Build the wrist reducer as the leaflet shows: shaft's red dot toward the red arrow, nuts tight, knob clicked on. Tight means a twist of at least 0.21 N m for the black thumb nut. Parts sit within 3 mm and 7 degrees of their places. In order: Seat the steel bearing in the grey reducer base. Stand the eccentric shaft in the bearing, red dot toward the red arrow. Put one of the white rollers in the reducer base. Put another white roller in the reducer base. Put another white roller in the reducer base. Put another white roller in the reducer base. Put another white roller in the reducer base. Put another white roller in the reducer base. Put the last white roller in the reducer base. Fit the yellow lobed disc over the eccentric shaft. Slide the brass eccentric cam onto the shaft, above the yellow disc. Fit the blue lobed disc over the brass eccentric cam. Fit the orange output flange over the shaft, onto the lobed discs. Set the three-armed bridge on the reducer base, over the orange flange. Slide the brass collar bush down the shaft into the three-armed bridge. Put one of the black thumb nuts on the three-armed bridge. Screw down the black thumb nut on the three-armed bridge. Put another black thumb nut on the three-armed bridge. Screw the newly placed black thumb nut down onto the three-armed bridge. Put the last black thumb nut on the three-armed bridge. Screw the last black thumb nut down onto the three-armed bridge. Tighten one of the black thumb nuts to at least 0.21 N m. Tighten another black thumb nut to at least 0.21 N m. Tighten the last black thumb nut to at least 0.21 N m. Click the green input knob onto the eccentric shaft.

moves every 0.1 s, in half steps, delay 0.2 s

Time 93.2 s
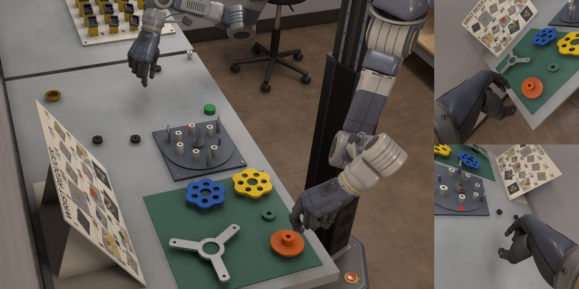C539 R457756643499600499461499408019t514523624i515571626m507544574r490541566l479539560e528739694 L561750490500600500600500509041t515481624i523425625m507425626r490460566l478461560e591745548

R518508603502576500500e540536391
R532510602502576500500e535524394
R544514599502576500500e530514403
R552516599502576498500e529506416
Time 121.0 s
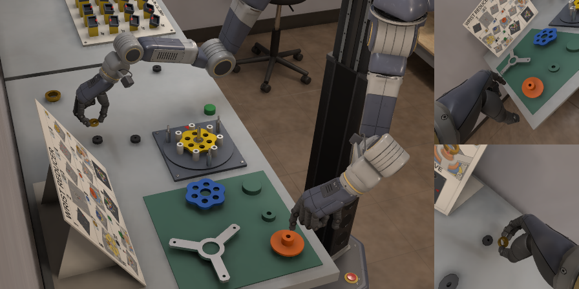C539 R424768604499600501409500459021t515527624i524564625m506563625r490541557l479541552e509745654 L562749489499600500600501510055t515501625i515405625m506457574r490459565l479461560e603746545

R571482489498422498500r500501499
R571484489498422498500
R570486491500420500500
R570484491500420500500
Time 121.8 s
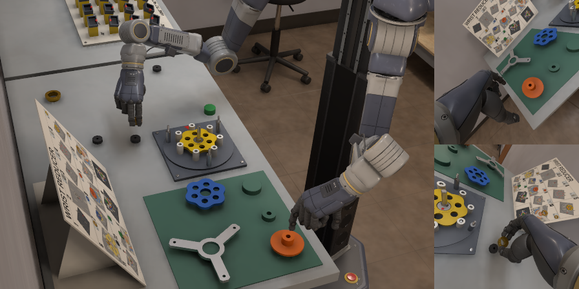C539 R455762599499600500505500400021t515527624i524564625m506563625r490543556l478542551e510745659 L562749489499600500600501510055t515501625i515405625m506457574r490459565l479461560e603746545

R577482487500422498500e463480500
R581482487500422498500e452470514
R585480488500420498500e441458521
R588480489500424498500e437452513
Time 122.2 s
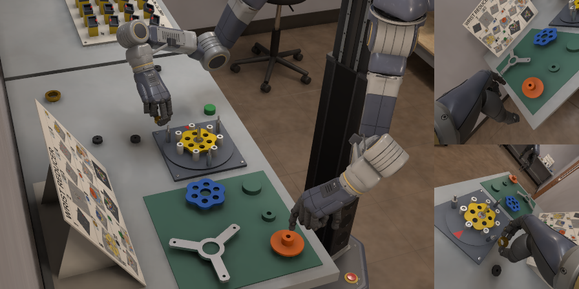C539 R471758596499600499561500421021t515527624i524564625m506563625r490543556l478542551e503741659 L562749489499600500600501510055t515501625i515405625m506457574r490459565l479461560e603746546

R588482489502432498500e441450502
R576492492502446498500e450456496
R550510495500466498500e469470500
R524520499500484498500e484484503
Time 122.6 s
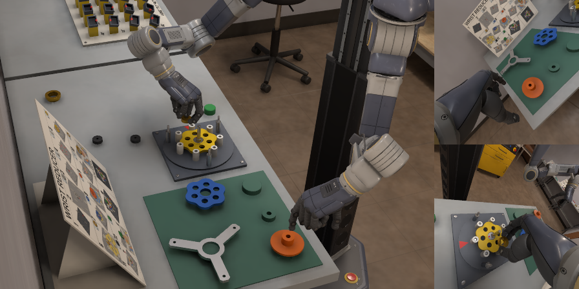C539 R490754592500600499594500466021t515527624i524564625m506563625r490543556l478542551e491732662 L562749489499600500600501510055t515501625i515405625m506457574r490459565l479461560e603746546

hold
R500502502
hold
hold
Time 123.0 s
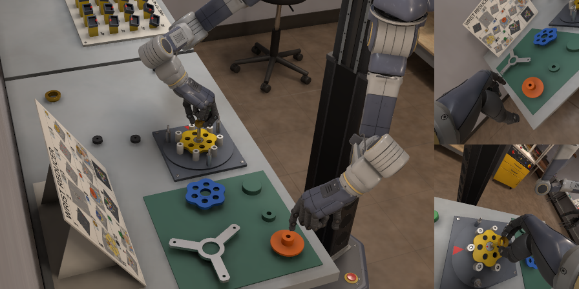C539 R497757591501600499598499482021t515527624i524564625m506563625r490543556l478542551e486728663 L562749489499600500600501510055t515501625i515405625m506457574r490459565l479461560e603746546

R502500502
R501504504500500502500e495494503
R501508504e491488506
R501508504e491488506
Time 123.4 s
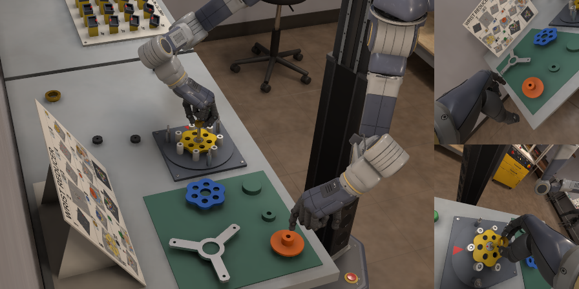C539 R497757591501600499598499482021t515527624i524564625m506563625r490543556l478542551e487728663 L562749489499600500600501510055t515501625i515405625m506457574r490459565l479461560e603746546

R502508502e491490506
R502508502e491490504
R500510502e493490504
R500510502e493490504
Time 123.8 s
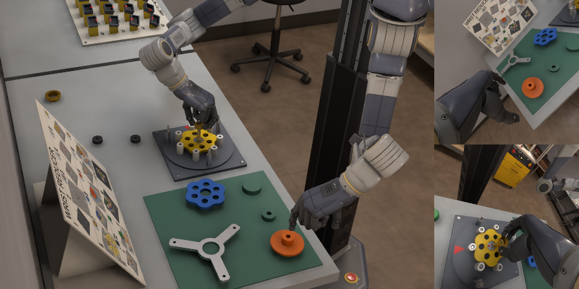C539 R497759592500600500598500482021t515527624i524564625m506563625r490543556l478542551e485725665 L562749489499600500600501510055t515501625i515405625m506457574r490459565l479461560e603746546

R502510502e495492503
R500508502
R500508502
R502510502
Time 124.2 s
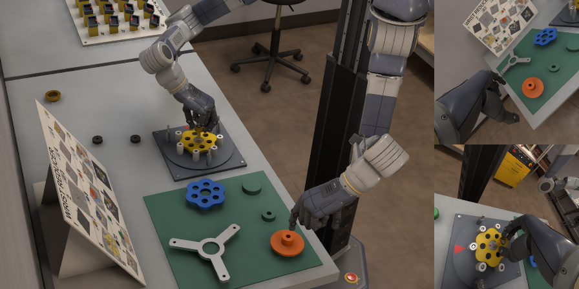C539 R497761592500600500598500482021t515527624i524564625m506563625r490543556l478542551e483724666 L562749489499600500600501510055t515501625i515405625m506457574r490459565l479461560e603746545

R502510502
R502510502
R502510502t499509498r500501500
R500510502
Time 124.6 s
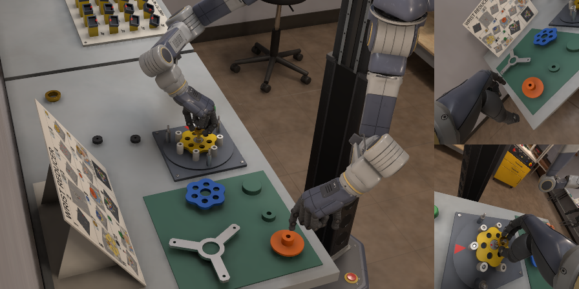C539 R497764592500600499598500482021t515527624i524564625m506563625r490543556l478542551e484724666 L562749489499600500600501510055t515501625i515405625m506457574r490459565l479461560e603746546

R500508502
R502508500
R502510500
R502510502
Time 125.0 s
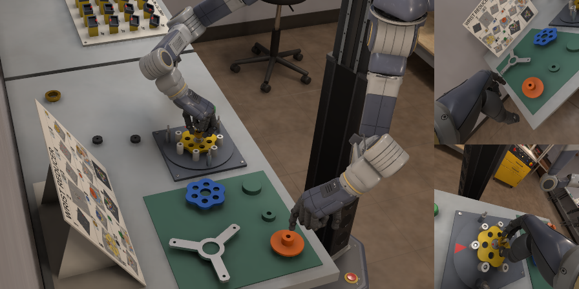C539 R497766592500600500598500482021t514527624i524564625m506563625r490543556l478542551e485725666 L562749489499600500600501510055t515501625i515405625m506457574r490459565l479461560e603746546

R500508502
R500508502
R502510502t501509498
R502510502
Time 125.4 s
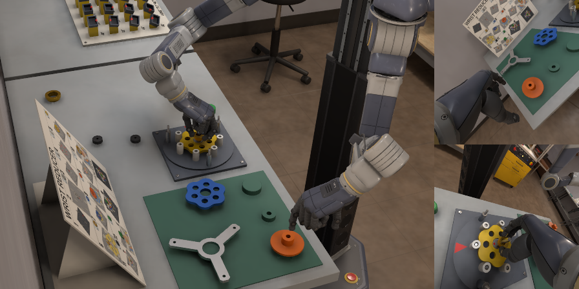C539 R497768592500600499598500482021t514527624i524564625m506563625r490543556l478542551e486726666 L562749489499600500600501510055t515501625i515405625m506457574r490459565l479461560e603746546

R500510502
R500510502
R502506502
R502502500
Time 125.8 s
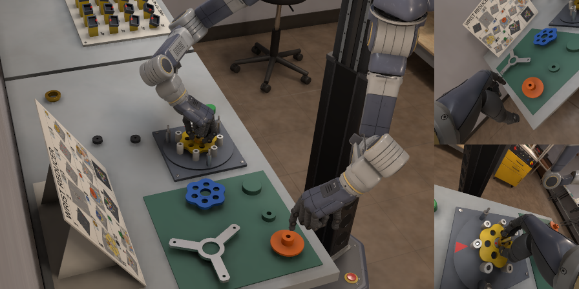C539 R497771592500600500598500482021t515527624i524564625m506563625r490543556l478542551e486727666 L562749489499600500600501510055t515501625i515405625m506457574r490459565l479461560e603746546

hold
R500500502
hold
Rt501505499i500498499m500497499
R502502502t500501500i500499500m500499500
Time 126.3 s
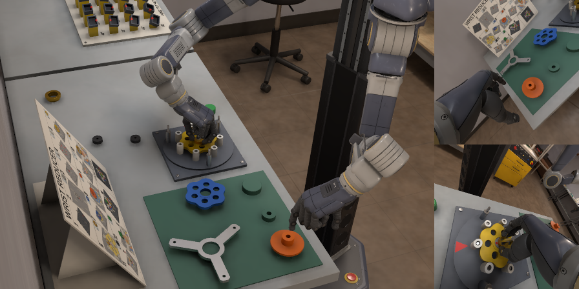C539 R497771592500600499598500482021t515527624i524564625m506563625r490543556l478542551e487727666 L562749489499600500600501510055t515501625i515405625m506457574r490459565l479461560e603746546

Rt500498500i500501500m500501500
R500502502t500497500i500503500m500503500
Rt500496500i500504500m500504500
Rt500494500i500507500m500507500r500499502l500499501
Rt500493500i500507500m500506500r500498503l500498504
R500496502t500494500r500497504l501497504
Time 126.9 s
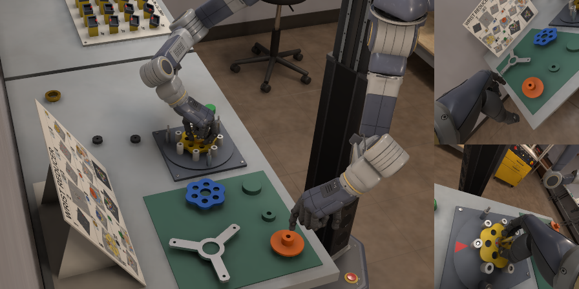C539 R497772592500600499598500482026t515525624i524567625m506566625r490543556l478542551e487727666 L562749489499600500600501510055t515501625i515405625m506457574r490459565l479461560e603746546

R500484502i500501500m500502500r500499506l501499505
R500460502t500501500r500500504
R496432509500506500500r500500502l500500503e481478506
R481406525500516500500t500503500r500500502e478468523
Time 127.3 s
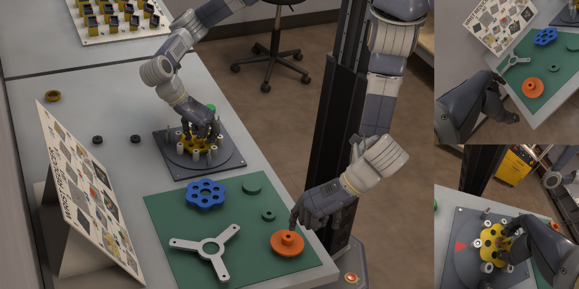C539 R497770592500600499598500482039t515518624i524573625m506572625r490540561l479539555e486727666 L562749489499600500600501510055t515501625i515405625m506457574r490459565l479461560e603746546

R460406550500532500500r500500502l500500502e482456557
R436432575500552500500r500500502e507466591
R420462593500566500500e539490604
R413482599500574500500e559506596
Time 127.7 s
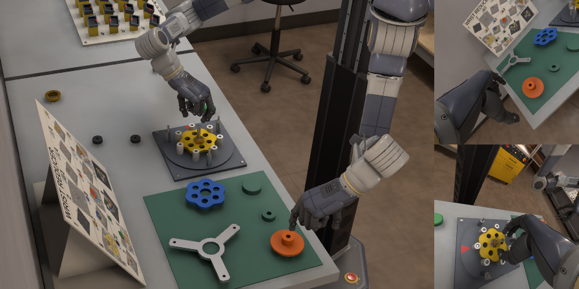C539 R492752597500600499595500469037t515521624i524573625m506573625r490541564l478539559e483720673 L562749489499600500600501510055t515501625i515405625m506457574r490459565l479461560e603746545

R415494598502574500500r500500501e564510578
R418496593502566500500e558506561
R431502578500552500500e544502542
R454514553500532500500
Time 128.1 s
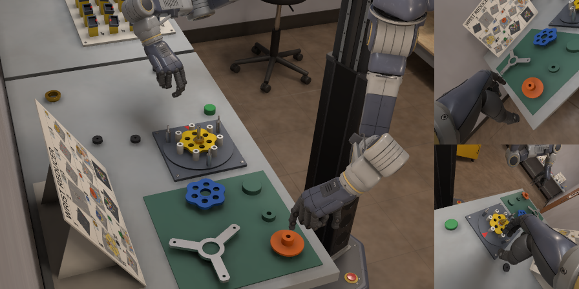C539 R473747618500600500566500424036t515521624i524573625m506573625r490541566l478539559e495720695 L562749490499600500600501510055t515501625i515405625m506457574r490459565l479461560e603746545

R477518527502514502500
R492510510502504502500
hold
hold
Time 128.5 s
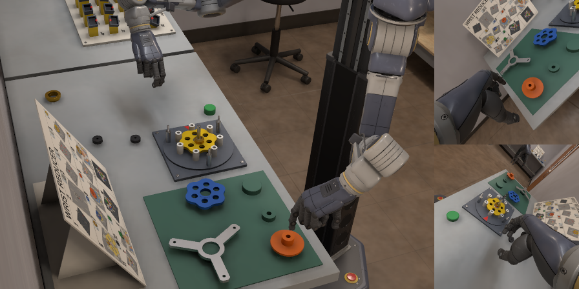C539 R462749631500600500543500410036t515521624i524573625m506573625r490541566l478539559e502721701 L562749489499600500600501510055t515501625i515405625m506457574r490459565l479461560e603746545

hold
R502498502
B498498500
B493489500
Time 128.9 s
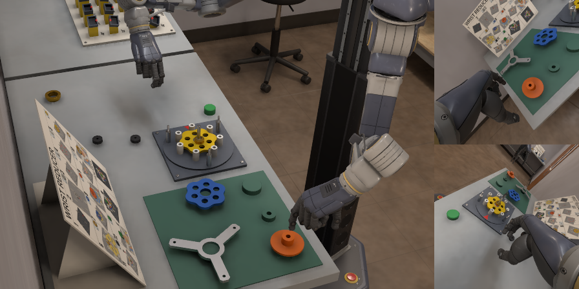C539 R462750631500600500542500409036t515521624i524573625m506573625r490541566l478539559e502721701 L562749489499600500600501510055t515501625i515405625m506457574r490459565l479461560e603746545

B485477500
B477466500
B471459500
B468454499
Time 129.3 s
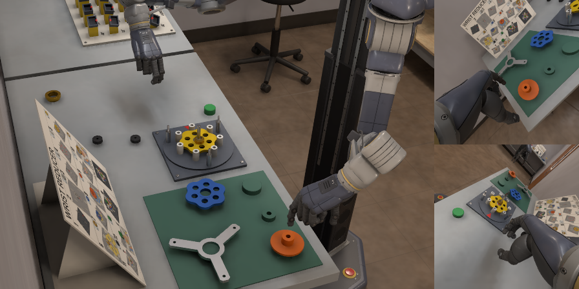C539 R461749638500600501543501410036t515521624i524573625m506573625r490541566l478539559e502721707 L561750496499600501600501510055t515501625i515405625m506457574r490459565l479461560e602746551

B468453499
B471457500
B476465500
B483475500
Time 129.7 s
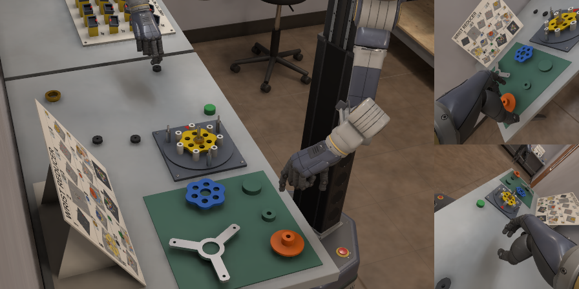C539 R459749665500600500542500409036t515521624i524573625m506573625r490541566l478539559e500721731 L558749523499600499600501509055t515501625i515405625m506457574r490459565l479461560e600746575

B491486500
hold
hold
hold
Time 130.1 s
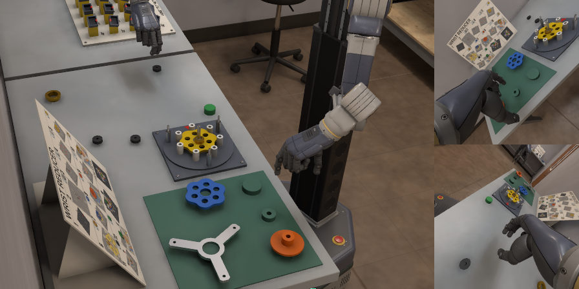C539 R457750676500600500542500409036t515521624i524573625m506573625r490541566l478539559e498721745 L557749534499600499600501509055t515501625i515405625m506457574r490459565l479461560e598746589

hold
hold
hold
hold
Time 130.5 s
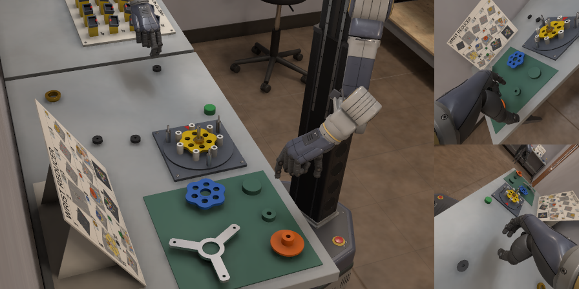C539 R457750675500600500542500409036t515521624i524573625m506573625r490541566l478539559e498721744 L557750533499600500600501509055t515501625i515405625m506457574r490459565l479461560e598746589

hold
hold
hold
L483504506502498500500
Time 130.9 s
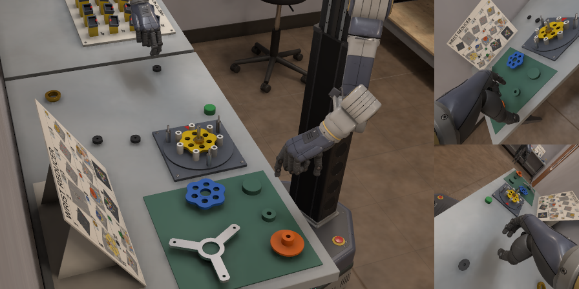C539 R457750675500600500542500409036t515521624i524573625m506573625r490541566l478539559e498721745 L557749533499600500600501509055t515501625i515405625m506457574r490459565l479461560e598746589

L459512509502494502500
L433520512504486501500
L416526516508480500500
L402530519511478502500
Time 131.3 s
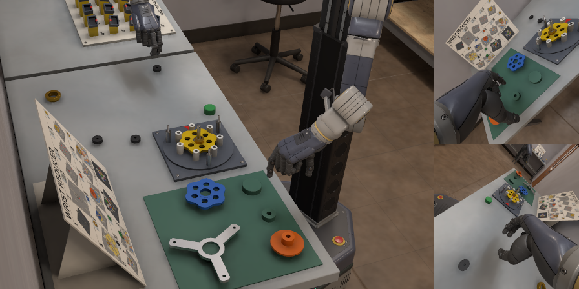C539 R457749675500600500542500409036t515521624i524573625m506573625r490541566l478539559e498721745 L550751534499600501599501513055t515501625i515405625m506457574r490459565l479461560e597746590

L397530518511474504500
L396532518511472504500
L396532518509474504500
L401530517507478505500
